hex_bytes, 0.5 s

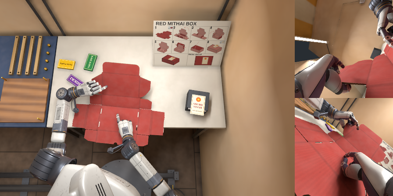R -143 1403 267, -9 93 36, -24 -37 90, 0, tips 33 78 95, 28 111 120, 5 40 64, -10 37 58, -22 38 54. L -245 1271 457, 83 30 46, -48 81 33, 36, tips 12 -11 124, 15 -80 125, 6 -44 75, -10 -40 66, -22 -39 60. Base. Camera 2188, 0 96 29, 100 0 0

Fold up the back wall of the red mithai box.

800800800800800800FFF8008008008027E880C80080080080080080080080080087F7AE7818557868CECE98247EA7FE800800800800800800800800800800800800800800800
